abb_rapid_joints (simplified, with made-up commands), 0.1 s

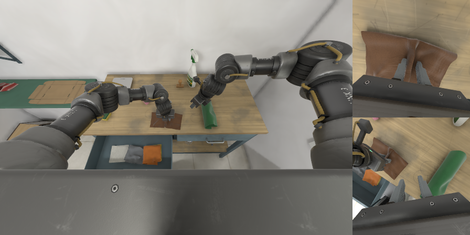R joints 89 26 -105 106 -59 -17 121, 534 -107 1032, 24 24 -94, 71 -70 0, 35. L joints 67 8 -100 74 -65 -26 149, 533 64 866, 17 -2 -99, -7 -100 0, 26. Torso joints 893. Base. Head 0 59. Camera 118 0 1574, 52 0 -86, 0 -100 0
T_ROB_R: MoveAbsJ [88.6,25.7,-104.7,106.3,-58.7,-16.6,121.4], v10, fine, tool0;
T_ROB_R: g_MoveTo 34.9;
T_ROB_L: MoveAbsJ [67.3,7.7,-100.3,73.9,-65.2,-26.4,148.8], v10, fine, tool0;
T_ROB_L: g_MoveTo 26.3;
Set_torso [893.4];
Set_base [0.0,0.0,0.0];
Set_head [-0.1,58.9];

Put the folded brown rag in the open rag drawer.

T_ROB_R: MoveAbsJ [88.5,25.7,-104.7,106.2,-58.6,-16.5,121.3], v10, fine, tool0;
T_ROB_L: MoveAbsJ [67.0,7.6,-100.5,73.2,-64.7,-26.3,148.2], v30, fine, tool0;
